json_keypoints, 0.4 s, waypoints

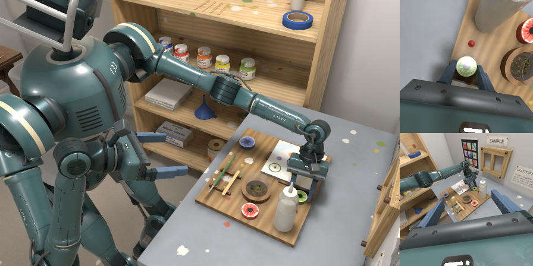R 397 -78 1170, 51 77 -38, 84 -54 3, 110. L 642 216 855, 4 -36 -93, -99 -13 1, 46. Base. Camera 753 -504 1726, -40 62 -67, 85 52 -3
{"right": {"points": [336.3, -170.9, 1215.7, 342.4, -43.1, 1168.2, 452.0, -112.9, 1172.7]}, "left": {"points": [637.1, 258.6, 966.8, 609.5, 211.2, 855.1, 674.6, 219.9, 854.6]}, "base": [0.0, 0.0, 0.000]}

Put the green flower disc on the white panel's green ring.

{"left": {"points": [637.1, 258.7, 973.7, 614.0, 211.8, 862.1, 670.1, 219.3, 861.7]}, "base": [0.0, 0.1, 0.000]}
